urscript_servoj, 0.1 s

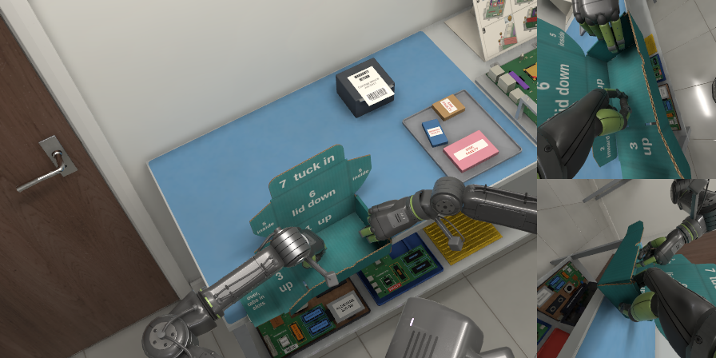R joints 80 43 -85 102 100 -42 -65, 502 -46 884, 49 20 -85, -28 96 7, 9, tips 15 39 124, 23 63 124, 6 62 124, -10 43 53, -22 42 50. L joints 85 45 -84 114 70 -77 15, 456 147 883, 1 35 -94, -64 72 26, 0, tips 33 -78 95, 29 -108 122, 6 -40 64, -10 -37 59, -22 -37 55. Torso joints 334. Base. Camera -195 181 2231, 56 -1 -83, -20 -97 -13
servoj([1.4015, 0.7463, -1.4808, 1.7747, 1.7388, -0.7340, -1.1301]) # right
rq_move(232) # right
set_thumb([0.015, 0.039, 0.124]) # right
set_index([0.023, 0.063, 0.124]) # right
set_middle([0.006, 0.062, 0.124]) # right
set_ring([-0.010, 0.043, 0.053]) # right
set_little([-0.022, 0.042, 0.050]) # right
servoj([1.4896, 0.7886, -1.4613, 1.9858, 1.2244, -1.3409, 0.2629]) # left
rq_move(255) # left
set_thumb([0.033, -0.078, 0.095]) # left
set_index([0.029, -0.108, 0.122]) # left
set_middle([0.006, -0.040, 0.064]) # left
set_ring([-0.010, -0.037, 0.059]) # left
set_little([-0.022, -0.037, 0.055]) # left
set_torso([0.334])
set_base([0.000, 0.000, 0.0000])

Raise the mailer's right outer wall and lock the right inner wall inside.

servoj([1.3848, 0.7280, -1.4976, 1.7496, 1.7427, -0.7517, -1.1417]) # right
rq_move(253) # right
set_thumb([0.019, 0.071, 0.107]) # right
set_index([0.022, 0.052, 0.120]) # right
set_middle([0.005, 0.051, 0.119]) # right
set_ring([-0.010, 0.043, 0.057]) # right
set_little([-0.021, 0.042, 0.052]) # right
servoj([1.4873, 0.7708, -1.4791, 1.9662, 1.2281, -1.3636, 0.2540]) # left
set_thumb([0.034, -0.078, 0.094]) # left
set_index([0.030, -0.107, 0.122]) # left
set_torso([0.333])
set_base([0.000, 0.000, -0.0002])
